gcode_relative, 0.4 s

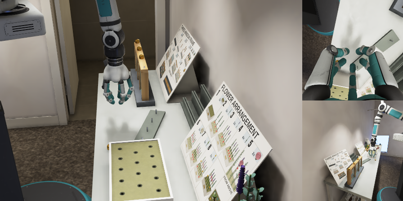R 382 -223 141, 1 1 -100, 59 -80 0, 39, tips 0 -27 147, 26 -8 147, 16 22 147, -16 22 147, -25 -8 147. Base. Camera -77 -1439 784, 40 80 -45, 89 -46 -2

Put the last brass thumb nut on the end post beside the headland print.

G91 G1 X-51.5 Y-70.7 Z-32.4 A0.0 B0.1 C12.3 S38.5
